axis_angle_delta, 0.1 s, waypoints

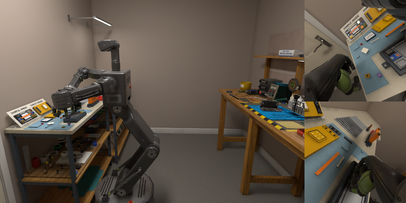R 400 -53 28, 0 1 -100, 6 -100 -1, 12, tips 17 28 107, 18 66 107, 7 44 74, -10 40 66, -21 39 60. L 381 201 77, 0 0 -100, -100 1 0, 12, tips 17 -28 106, 17 -66 108, 6 -43 74, -10 -40 66, -21 -39 59. Base. Camera -300 1425 518, 4 -97 -25, -100 -4 -1

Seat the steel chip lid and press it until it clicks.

right position: 0.0 0.0 0.1; gripper: 0.6; thumb: 0.0 0.3 0.0; index: 0.0 -0.7 0.1; middle: -0.1 0.0 0.1; ring: 0.0 0.0 0.0; little: 0.0 0.0 0.0
left position: 0.0 0.0 0.0; rotation: 0.29 -0.77 -0.57 0.6; gripper: 1.2; thumb: 0.1 0.1 0.1; index: 0.0 0.0 0.0; middle: 0.0 0.0 -0.1; ring: 0.0 0.0 0.0; little: 0.0 0.0 -0.1
base: 0.0 0.0 0.0
